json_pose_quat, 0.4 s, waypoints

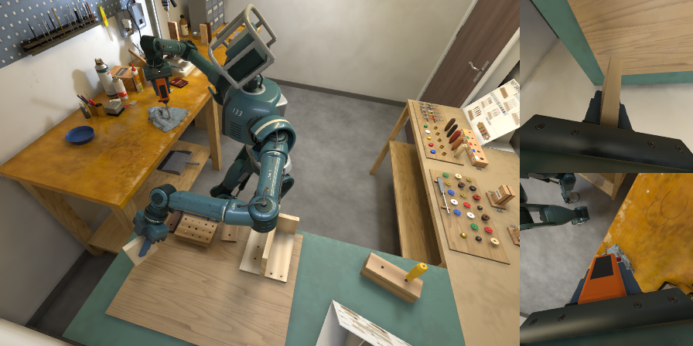R 330 -319 341, -1 -1 -100, 100 0 -1, 42. L 583 342 196, 58 22 -79, -36 93 0, 18. Base. Camera 446 820 978, -34 -58 -74, -89 45 5
{"right": {"position": [0.330, -0.319, 0.341], "rotation": [0.000, -0.708, -0.706, 0.006], "gripper": 0.042}, "left": {"position": [0.583, 0.342, 0.196], "rotation": [0.321, -0.175, 0.929, 0.058], "gripper": 0.018}, "base": [0.000, 0.000, 0.000]}

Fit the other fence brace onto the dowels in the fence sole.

{"right": {"position": [0.330, -0.319, 0.342], "gripper": 0.032}, "left": {"rotation": [0.322, -0.175, 0.929, 0.058], "gripper": 0.001}, "base": [0.000, 0.000, 0.071]}
